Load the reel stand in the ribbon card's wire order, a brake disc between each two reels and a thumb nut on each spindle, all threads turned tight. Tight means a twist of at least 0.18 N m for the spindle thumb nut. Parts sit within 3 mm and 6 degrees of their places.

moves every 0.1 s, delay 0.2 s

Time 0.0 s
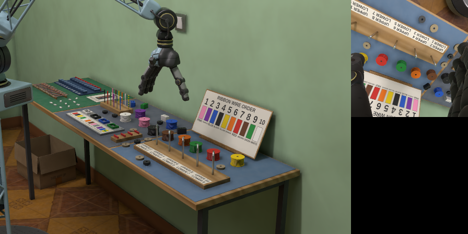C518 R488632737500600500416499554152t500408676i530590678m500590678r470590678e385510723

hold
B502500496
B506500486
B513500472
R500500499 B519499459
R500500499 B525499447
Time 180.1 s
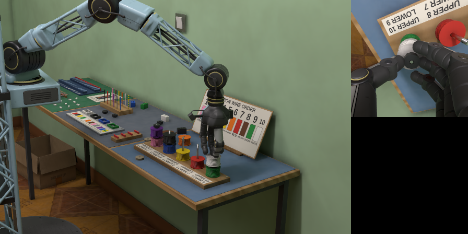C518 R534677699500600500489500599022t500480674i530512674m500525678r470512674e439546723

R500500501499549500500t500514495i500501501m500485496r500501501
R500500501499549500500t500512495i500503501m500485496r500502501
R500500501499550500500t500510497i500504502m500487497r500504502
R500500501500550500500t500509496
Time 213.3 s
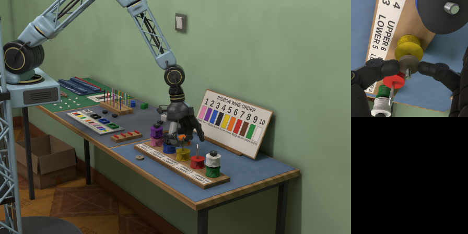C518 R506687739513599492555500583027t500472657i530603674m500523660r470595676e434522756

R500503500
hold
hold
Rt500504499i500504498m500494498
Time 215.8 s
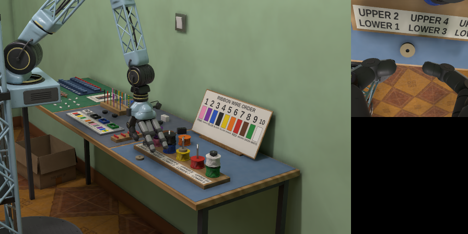C518 R463689747499600499557500418041t500467657i530624657m500531660r470624657e427513774

hold
hold
R500509501
R500519501
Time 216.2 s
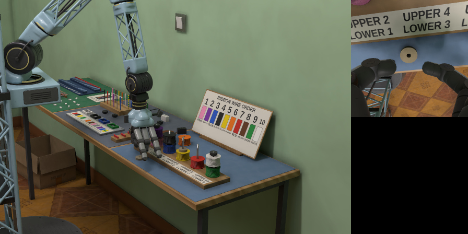C518 R462695747500600500543500410041t500467657i530624657m500531660r470624657e431516771

R500523500
R500520500500500499500
R500514500
R500509501
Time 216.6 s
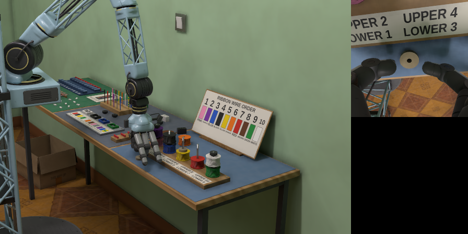C518 R462701748499600500544500410041t500467657i530624657m500531660r470624657e435521768

R500505500
hold
hold
Rt500502501m500499501
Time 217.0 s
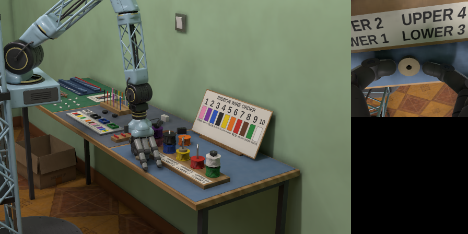C518 R462705748500600500544500410041t500467657i530624657m500531660r470624657e437524765

Rt500506501m500495501
R500502501t500509500m500492500
R500502500500501500500t500511500m500489500
Rt500510500m500490500
Rt500497500m500499500
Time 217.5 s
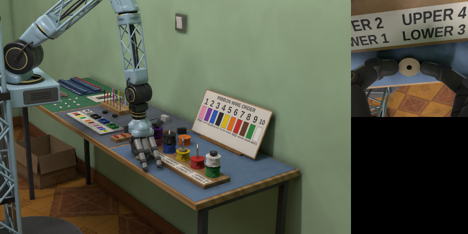C518 R462705748500600500544500410031t500472658i530624657m500526660r470624657e437524765

Rt500498498i500495504m500496497r500496504
Rt500500497i500493506m500493496r500493506
Ri500492506m500494497r500493506
R499498501t500504499i500492506m500493498r500492506
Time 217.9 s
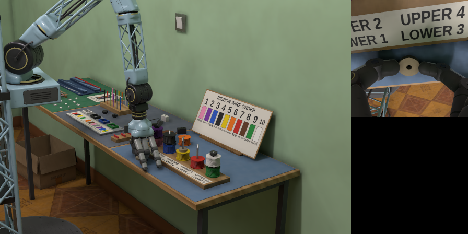C518 R462705747500600500543500410029t500472657i530622659m500524659r470623658e437524765

R500487501i500492506r500492506
R503472499500498500500t500505499i500492506r500492506
R509454495500490500500i500492505m500493498r500492505
R517443491500482501500t500505499i500492505r500492505
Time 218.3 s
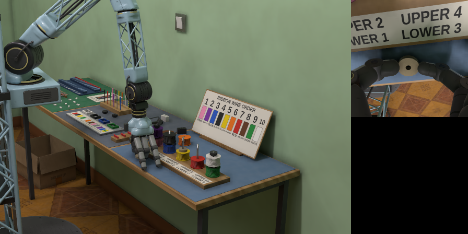C518 R463702748501600500543499410028t500472657i530614666m500523659r470614666e436522766

R529444484500475501500i500492505r500492505
R540452478500470501500i500492505r500492505
R550465471500466501500i500492504
R556476468499464501500i500493504
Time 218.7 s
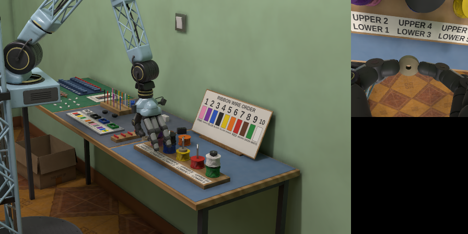C518 R472680743501600500567499426028t500472658i530604671m500523660r470604672e424510773

R560488467499464500500
R561494467500465500500i500496502
R559499466500469500500
R558500468500474499500
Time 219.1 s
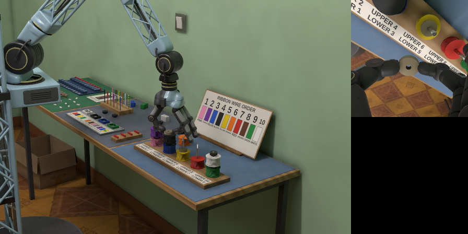C518 R495671730500600500595500469028t500472658i530597676m500523660r470600675e426513765

R548501474500482499500
R536500481500491499500
R519500490500497498500
R507500497
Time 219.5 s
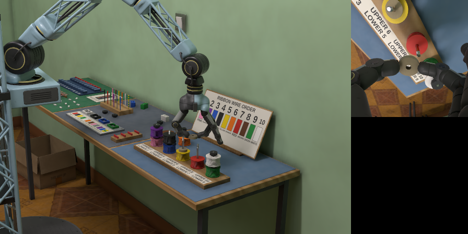C518 R517671718499600500600501502028t500472658i530595677m500523660r470600675e436525753

hold
hold
hold
hold
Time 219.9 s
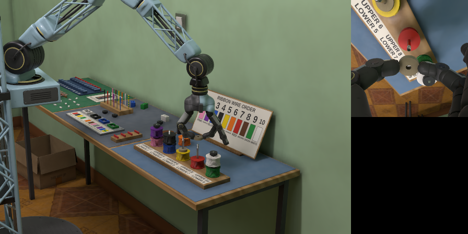C518 R521671716500600500600500504028t500472658i530595677m500523660r470600675e438528751

R499507508
R499514514
R499516512
R500512505
R500509501
